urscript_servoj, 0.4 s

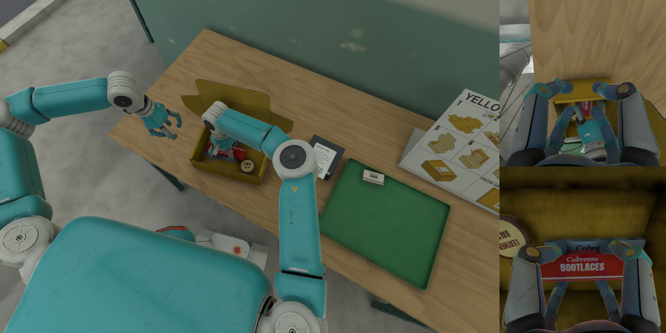R joints 94 12 -91 64 98 -73 25, 487 32 828, 0 1 -100, 73 69 0, 60, tips 0 -37 122, 39 0 123, 0 35 123, -37 0 122. L joints 83 65 -70 111 96 -75 -74, 459 197 952, 11 -21 -97, 74 67 -6, 40, tips 0 26 123, 26 0 123, 0 -27 123, -26 0 123. Torso joints 394. Base. Camera 130 -186 1632, 36 13 -92, 26 -96 -4
servoj([1.6355, 0.2113, -1.5886, 1.1090, 1.7141, -1.2785, 0.4344]) # right
rq_move(135) # right
set_thumb([0.000, -0.037, 0.122]) # right
set_index([0.039, 0.000, 0.123]) # right
set_middle([0.000, 0.035, 0.123]) # right
set_ring([-0.037, 0.000, 0.122]) # right
servoj([1.4438, 1.1391, -1.2221, 1.9430, 1.6734, -1.3085, -1.2836]) # left
rq_move(174) # left
set_thumb([0.000, 0.026, 0.123]) # left
set_index([0.026, 0.000, 0.123]) # left
set_middle([0.000, -0.027, 0.123]) # left
set_ring([-0.026, 0.000, 0.123]) # left
set_torso([0.394])
set_base([0.000, 0.000, 0.0000])

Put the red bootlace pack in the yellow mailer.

servoj([1.6345, 0.2128, -1.5886, 1.1112, 1.7130, -1.2752, 0.4343]) # right
rq_move(123) # right
set_thumb([0.000, -0.041, 0.123]) # right
set_index([0.042, 0.000, 0.123]) # right
set_middle([0.000, 0.039, 0.123]) # right
set_ring([-0.040, 0.000, 0.123]) # right
rq_move(173) # left
set_thumb([0.000, 0.027, 0.123]) # left
set_index([0.027, 0.000, 0.123]) # left
set_base([0.000, 0.000, -0.0004])
